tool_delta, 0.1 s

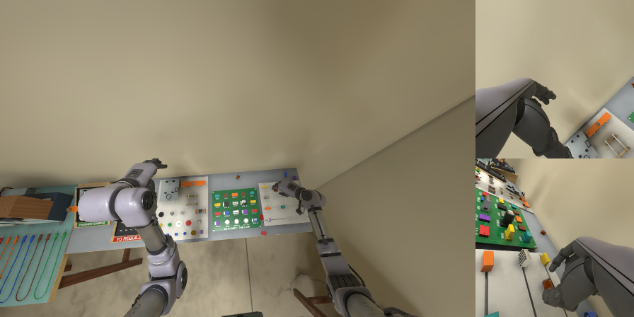R 223 880 224, -20 97 15, -74 -25 62, 18, tips 15 23 124, 22 70 125, 5 44 74, -11 40 66, -27 38 59. L -290 557 178, -7 100 6, -5 5 -100, 96, tips 15 12 123, 26 -105 124, 5 -106 125, -16 -106 122, -40 -102 103. Base. Head -6 64. Camera 930, 0 90 43, 100 0 0

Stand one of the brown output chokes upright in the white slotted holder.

R499499500499508517501t500500500i500500500m500500499r500500500l500500500 L500500500t500500500l500500500 B500500500
